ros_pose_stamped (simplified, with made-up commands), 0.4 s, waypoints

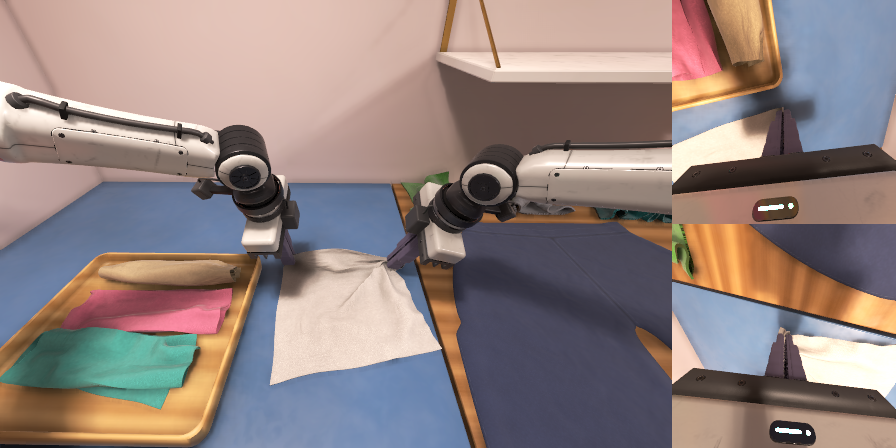R 572 -48 25, 31 34 -89, -94 -6 -34, 3. L 547 161 31, 35 -3 -94, 93 11 34, 2. Base. Head 8 36. Camera 157 12 407, 80 11 -59, 14 -99 0
right_pose: {position: {x: 0.5721, y: -0.0479, z: 0.0245}, orientation: {x: -0.729, y: 0.643, z: -0.002, w: 0.235}}
right_gripper: {position: 0.0028}
left_pose: {position: {x: 0.5467, y: 0.1615, z: 0.0313}, orientation: {x: 0.659, y: 0.731, z: 0.108, w: 0.141}}
left_gripper: {position: 0.0020}
base: {forward: 0.0000, left: 0.0000, turn_left: 0.000}
head: {pan: 0.138, tilt: 0.627}

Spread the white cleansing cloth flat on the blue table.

right_pose: {position: {x: 0.5950, y: -0.0424, z: 0.0231}, orientation: {x: -0.741, y: 0.643, z: 0.037, w: 0.190}}
right_gripper: {position: 0.0035}
left_pose: {position: {x: 0.5597, y: 0.1675, z: 0.0279}, orientation: {x: 0.668, y: 0.735, z: 0.062, w: 0.099}}
left_gripper: {position: 0.0030}
head: {pan: 0.137, tilt: 0.627}
